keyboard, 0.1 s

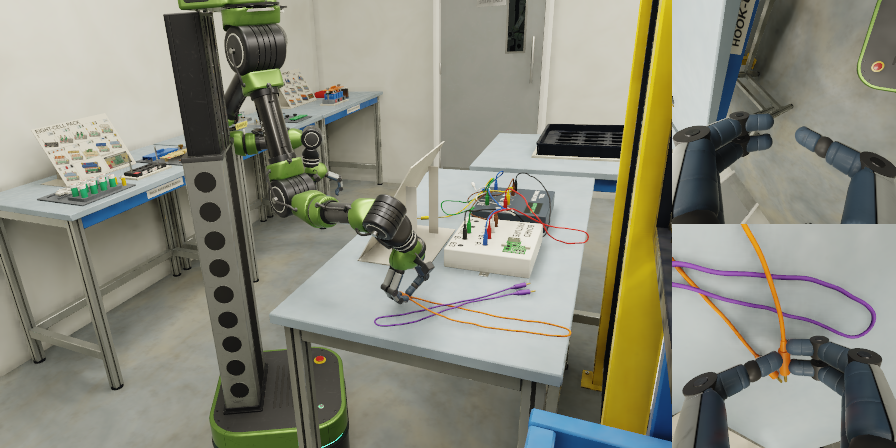R 120 624 1097, -6 100 3, -82 -3 -58, 4, tips 0 -10 127, 12 11 130, -12 11 130. L -48 609 1841, 55 84 3, -83 55 -3, 21, tips 0 20 130, 12 -18 131, -12 -18 131. Base. Camera 1505, -3 36 93, 100 7 0

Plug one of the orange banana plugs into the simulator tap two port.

R> d8 r11 s1 k1 l1 x4 index 0 -1 0 middle 0 -1 -1 L> x1
